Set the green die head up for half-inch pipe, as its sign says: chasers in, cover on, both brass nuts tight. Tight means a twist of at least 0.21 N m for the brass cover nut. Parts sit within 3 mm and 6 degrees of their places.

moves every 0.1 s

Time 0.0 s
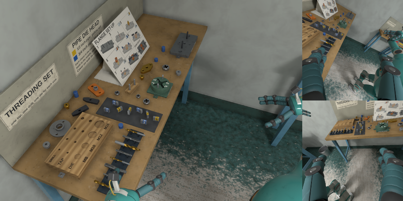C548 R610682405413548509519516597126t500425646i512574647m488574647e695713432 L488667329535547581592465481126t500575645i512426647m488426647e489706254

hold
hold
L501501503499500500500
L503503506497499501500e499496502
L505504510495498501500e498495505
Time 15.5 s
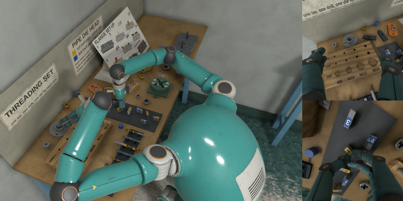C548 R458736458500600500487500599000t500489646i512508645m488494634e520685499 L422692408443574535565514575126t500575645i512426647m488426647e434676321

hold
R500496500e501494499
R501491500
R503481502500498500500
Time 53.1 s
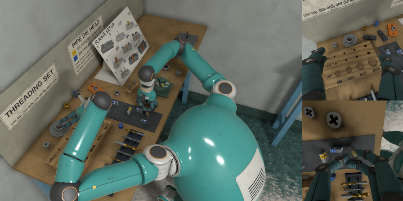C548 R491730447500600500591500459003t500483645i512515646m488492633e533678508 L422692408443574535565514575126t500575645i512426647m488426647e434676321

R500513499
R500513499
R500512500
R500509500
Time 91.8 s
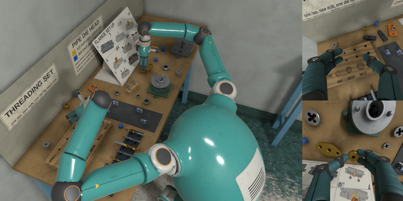C548 R489715516500600500488500401018t500482645i512517646m488518646e562670519 L422691408443575535565514575048t500533645i512468646m488468647e438671319

R521470493501456500500e517491500
R521481493501454500500e518494501
R521491492500454500500e518500503
R522497492500455500500e518504504
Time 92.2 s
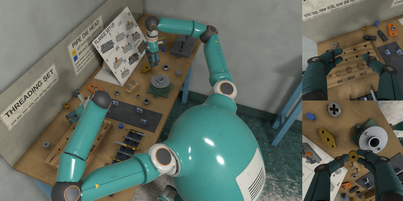C548 R499708513500600500553500415018t500482645i512517646m488518646e570668520 L422691408444575535565514575048t500533645i512468646m488468647e438671319

R522500493500455500500e519505504
R521500493500454500500e518504503
R521501492500454500500e517503502
R521505492500456500500e519504502
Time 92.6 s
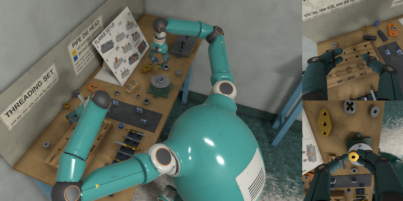C548 R508708509500600500595500468018t500482645i512517646m488518646e578670521 L422692408444575535565514575048t500533645i512468646m488468647e438671319

R518510494500462500500
R513514496500471500500
R507514497500482500500
R503510499500492499500
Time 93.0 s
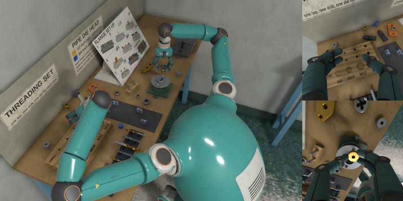C548 R513714508500600500600500505018t500482645i512517646m488518646e584673522 L422691408444575535565514575048t500533645i512468646m488468647e438671319

R501505500
hold
hold
R500500500
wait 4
R500501500
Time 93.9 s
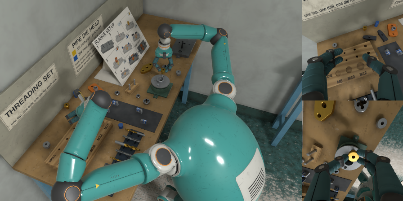C548 R513715508500600500600500506018t500482645i512517646m488518646e584673522 L422691408443575535565514575048t500533645i512468646m488468647e438671319

R500502499
R500503499
R499504499
R499505500
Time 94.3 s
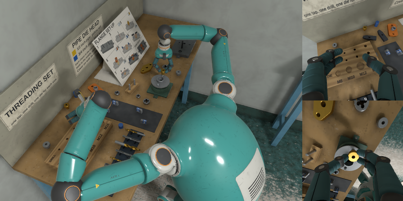C548 R513716507500600500600500506018t500482645i512517646m488518646e584674522 L422691408443575535565514575048t500533645i512468646m488468647e438671319

R500505500
R500505500
R500505500
R500504500
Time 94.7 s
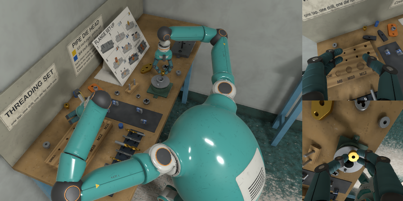C548 R513718507500600500600500506018t500482645i512518646m488518646e584674523 L422691408443575535565514575048t500533645i512468646m488468647e438671319

R500502500
hold
hold
R500500500500511501500
R500500500500524501500
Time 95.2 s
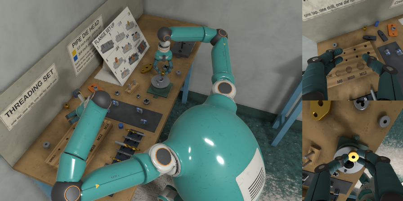C548 R513719507500600500600500499018t500482645i512517646m488518646e585675523 L422691408443575535565514575048t500533645i512468646m488468647e438671319

R500500500500539500500e502497499
R501500501500550500500
R501500501500555500500e502495498 L500500500
R501500501499557500500
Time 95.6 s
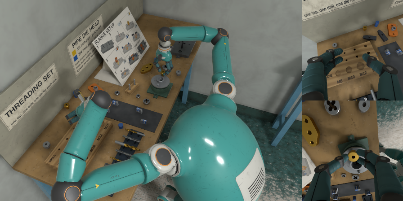C548 R513719508500600500577500436019t500482645i512517646m488518646e585673522 L422692408444575535565514575048t500533645i512468646m488468647e437671319

R501500500499557500500
R501500500500557500500e502495498
R502500500500557499500
R502500499499557500500
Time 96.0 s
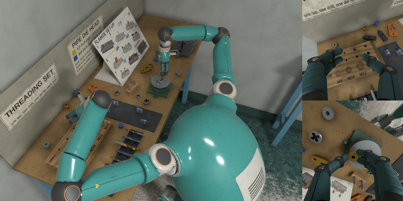C548 R513719508500600500502500400019t500482645i512517646m488518646e586671522 L422691408443575535565514575048t500533645i512468646m488468647e437671319

R502500499499557500500e503495498
R502500499500557500500
R501500499500557499500
R501500498499556499500
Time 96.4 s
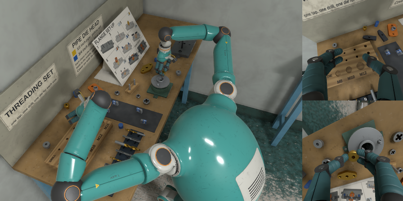C548 R514719508500600500426500433018t500482645i512517646m488518646e587670521 L422692408443575535565514575048t500533645i512468646m488468647e437671319

R501500498499556500500e502495498
R501500498500557500500
R501500498500557500500
R500500498500557500500
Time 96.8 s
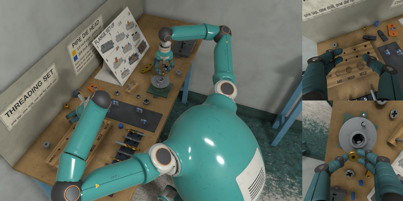C548 R514719507500600500401500511018t500482645i512517646m488518646e587668520 L422692408443575535565514575048t500533645i512468646m488468647e438671319

R500500498499557500500e500494497
R500500498499556499500
R499500498500556499500
R499500498500557500500
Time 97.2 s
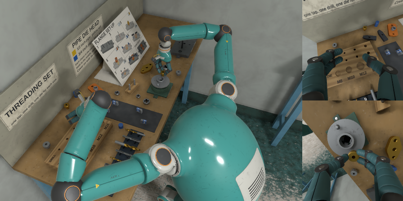C548 R514719507500600500443500582018t500482645i512517646m488518646e587667520 L422692408443575535565514575048t500533645i512468646m488468647e437671319

R499500498500557500500e501494498
R499500499499557500500
R499500499499557500500
R499500499500557500500e500496498
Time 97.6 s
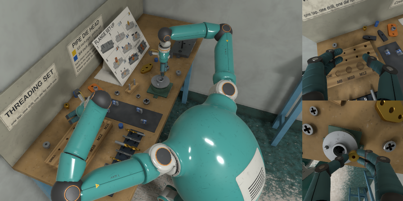C548 R513719507500600500524500597018t500482645i512518646m488518646e587665519 L422692408443575535565514575048t500533645i512468646m488468647e438671319

R499501499500556500500
R499500499499552500500
R499500500499533500500
R499500499500512500500
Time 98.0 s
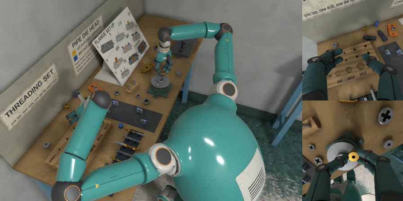C548 R513719507500600500581500559018t500482645i512518646m488518646e587664518 L422692408443575535565514575048t500533645i512468646m488468647e438671319

R500500499500502500500
hold
Rt500510496i500492498m500491497
R500501499t500504499i500497499m500497499
R500501499500498500500t500499500i500501500m500501500
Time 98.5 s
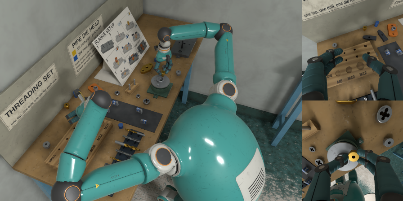C548 R513719507500600500582500557020t500482645i512518646m488519646e587664518 L422691408443575535565514575048t500533645i512468646m488468647e438671319

R500501499500491500500t500498500i500502500m500502500e501498499
R500501499500481500500t500497500i500503500m500503500
R501501499500465500500t500497500m500503500
R501500499500451500500i500502500
